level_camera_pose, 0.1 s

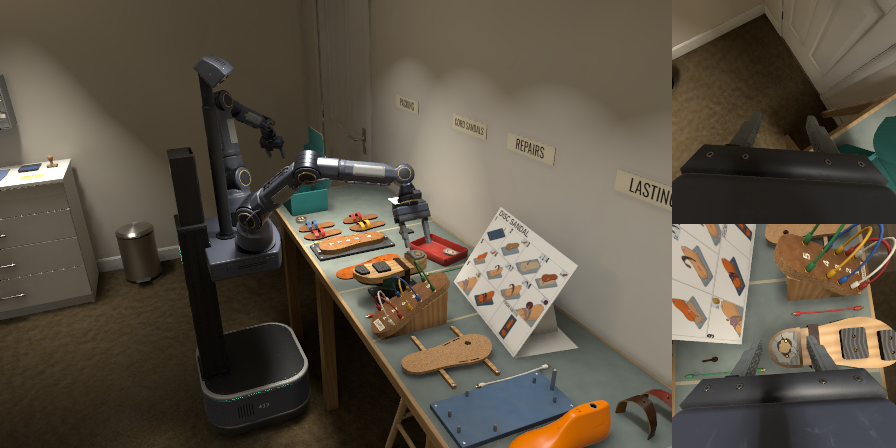R 234 743 1524, 17 87 -47, -94 0 -34, 64. L -339 739 2601, 14 87 48, 96 0 -28, 65. Base. Camera 1759, -2 40 92, 100 4 0
R559686631517587453406500466064 L415685900514587548596500472065 B500500500

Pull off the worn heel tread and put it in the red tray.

R558688631517587453406500466064
